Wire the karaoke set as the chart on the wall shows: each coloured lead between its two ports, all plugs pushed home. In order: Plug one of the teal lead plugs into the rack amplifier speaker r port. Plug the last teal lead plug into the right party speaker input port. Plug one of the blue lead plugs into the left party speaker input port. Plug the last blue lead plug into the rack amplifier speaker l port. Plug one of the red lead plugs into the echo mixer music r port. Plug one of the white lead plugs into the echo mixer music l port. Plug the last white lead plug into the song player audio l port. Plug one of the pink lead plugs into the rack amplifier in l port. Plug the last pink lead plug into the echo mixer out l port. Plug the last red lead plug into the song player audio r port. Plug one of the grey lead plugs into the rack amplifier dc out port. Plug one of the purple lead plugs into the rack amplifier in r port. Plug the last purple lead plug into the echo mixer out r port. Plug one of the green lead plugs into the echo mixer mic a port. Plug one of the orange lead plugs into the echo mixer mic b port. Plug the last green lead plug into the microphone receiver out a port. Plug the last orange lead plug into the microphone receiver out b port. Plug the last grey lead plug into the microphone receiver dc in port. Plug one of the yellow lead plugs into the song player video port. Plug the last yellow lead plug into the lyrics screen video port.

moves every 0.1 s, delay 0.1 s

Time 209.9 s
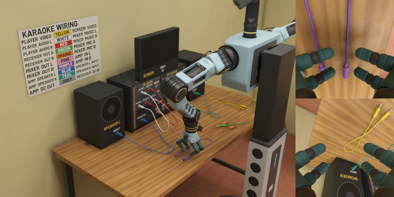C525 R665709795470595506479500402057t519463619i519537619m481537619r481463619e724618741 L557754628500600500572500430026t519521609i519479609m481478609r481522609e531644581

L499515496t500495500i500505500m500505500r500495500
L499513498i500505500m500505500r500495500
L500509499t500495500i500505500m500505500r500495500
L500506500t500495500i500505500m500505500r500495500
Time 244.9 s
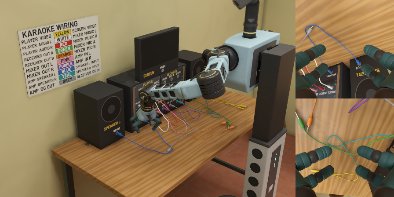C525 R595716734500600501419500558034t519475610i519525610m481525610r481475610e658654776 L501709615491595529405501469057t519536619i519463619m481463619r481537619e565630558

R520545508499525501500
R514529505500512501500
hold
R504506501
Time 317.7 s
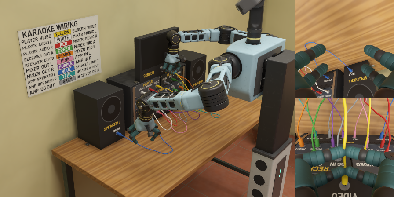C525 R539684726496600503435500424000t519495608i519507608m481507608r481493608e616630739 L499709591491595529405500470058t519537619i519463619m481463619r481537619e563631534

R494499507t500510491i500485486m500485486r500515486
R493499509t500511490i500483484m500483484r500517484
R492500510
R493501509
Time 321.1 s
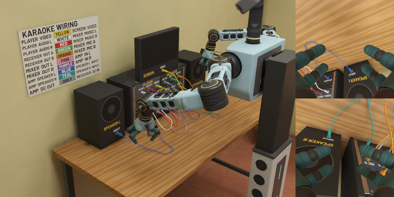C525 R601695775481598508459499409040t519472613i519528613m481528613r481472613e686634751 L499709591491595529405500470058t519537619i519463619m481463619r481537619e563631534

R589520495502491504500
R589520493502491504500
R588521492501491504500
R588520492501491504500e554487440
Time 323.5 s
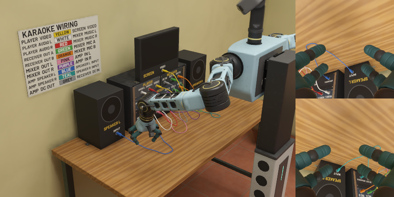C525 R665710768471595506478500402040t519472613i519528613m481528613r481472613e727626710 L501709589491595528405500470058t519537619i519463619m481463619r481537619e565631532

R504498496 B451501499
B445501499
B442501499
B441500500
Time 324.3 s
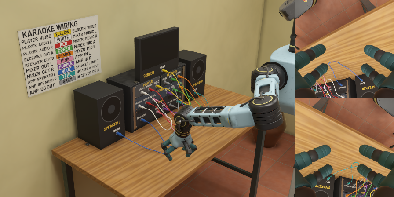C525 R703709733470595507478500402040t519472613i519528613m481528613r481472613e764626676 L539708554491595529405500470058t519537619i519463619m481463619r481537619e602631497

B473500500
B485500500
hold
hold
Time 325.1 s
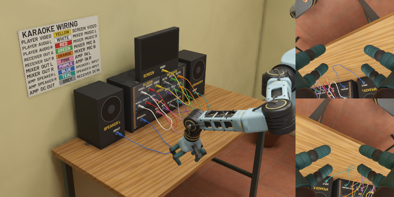C525 R708709728470595507478500402040t519472613i519528613m481528613r481472613e769627671 L543709550491595529405500470058t519537619i519463619m481463619r481537619e607631492

hold
hold
hold
hold
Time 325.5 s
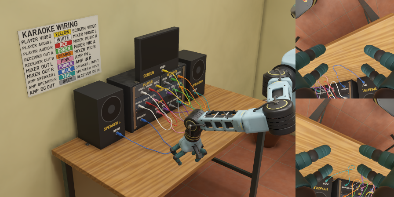C525 R708709728470595507478500403040t519472613i519528613m481528613r481472613e769627671 L543709550491595529405500470058t519537619i519463619m481463619r481537619e607631492

hold
hold
hold
hold
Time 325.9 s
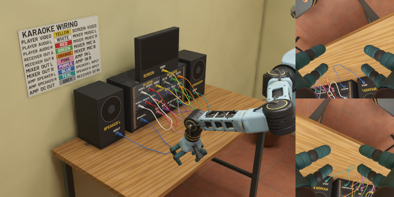C525 R708709728470595507478500402040t519472613i519528613m481528613r481472613e769627671 L543709550491595529405500470058t519537619i519463619m481463619r481537619e607631492

hold
hold
hold
hold
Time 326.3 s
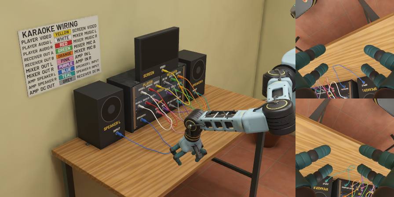C525 R708709728470595507478500402040t519472613i519528613m481528613r481472613e769627671 L543709550491595529405500470058t519537619i519463619m481463619r481537619e607631492

done
